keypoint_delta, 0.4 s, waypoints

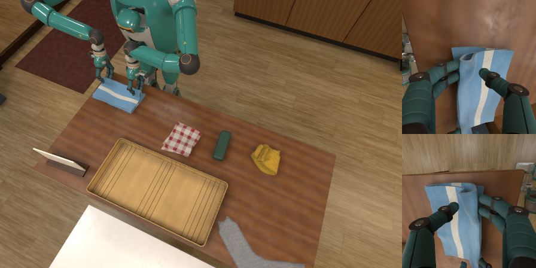R -519 1028 846, -11 96 -24, 40 27 88, 33, tips 0 -26 146, 12 25 147, -12 24 147. L -344 1031 768, -11 95 -28, -40 -30 -86, 33, tips 0 26 146, 12 -25 147, -12 -25 147. Base. Camera 1878, 0 90 44, 100 0 0

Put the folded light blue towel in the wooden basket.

R494494487505509512516501534t500494500i500506500m500506500 L494493486505510513516503535t500506500i500494500m500494500 B500500500
